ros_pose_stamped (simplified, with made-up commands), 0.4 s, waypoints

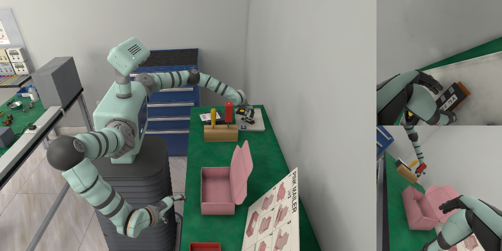R 266 -387 970, 35 35 -87, 62 61 50, 81, tips 13 -11 103, 18 88 105, 3 90 106. L 651 412 857, -1 0 -100, -74 -67 1, 47, tips 13 -9 105, 18 -69 106, 4 -70 105. Base. Camera 389 -1016 1745, -7 84 -55, 100 4 -6
right_pose: {position: {x: 0.2656, y: -0.3866, z: 0.9697}, orientation: {x: 0.371, y: 0.892, z: 0.238, w: 0.098}}
right_gripper: {position: 0.0806}
right_thumb: {thumb_x: 0.0130, thumb_y: -0.0107, thumb_z: 0.1032}
right_index: {index_x: 0.0179, index_y: 0.0882, index_z: 0.1046}
right_middle: {middle_x: 0.0034, middle_y: 0.0898, middle_z: 0.1058}
left_pose: {position: {x: 0.6510, y: 0.4124, z: 0.8566}, orientation: {x: 0.915, y: -0.404, z: -0.003, w: 0.002}}
left_gripper: {position: 0.0474}
left_thumb: {thumb_x: 0.0129, thumb_y: -0.0094, thumb_z: 0.1047}
left_index: {index_x: 0.0176, index_y: -0.0689, index_z: 0.1057}
left_middle: {middle_x: 0.0037, middle_y: -0.0698, middle_z: 0.1053}
base: {forward: 0.0000, left: 0.0000, turn_left: 0.000}

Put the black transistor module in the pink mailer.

right_pose: {position: {x: 0.2649, y: -0.3867, z: 0.9700}, orientation: {x: 0.371, y: 0.892, z: 0.239, w: 0.098}}
right_thumb: {thumb_x: 0.0131, thumb_y: -0.0101, thumb_z: 0.1034}
right_index: {index_x: 0.0178, index_y: 0.0882, index_z: 0.1047}
right_middle: {middle_x: 0.0036, middle_y: 0.0894, middle_z: 0.1059}
left_pose: {position: {x: 0.6501, y: 0.4129, z: 0.8461}, orientation: {x: 0.915, y: -0.404, z: -0.002, w: 0.000}}
left_gripper: {position: 0.0461}
left_thumb: {thumb_x: 0.0130, thumb_y: -0.0109, thumb_z: 0.1047}
left_index: {index_x: 0.0176, index_y: -0.0675, index_z: 0.1057}
left_middle: {middle_x: 0.0037, middle_y: -0.0691, middle_z: 0.1052}
base: {forward: -0.0001, left: 0.0000, turn_left: 0.000}
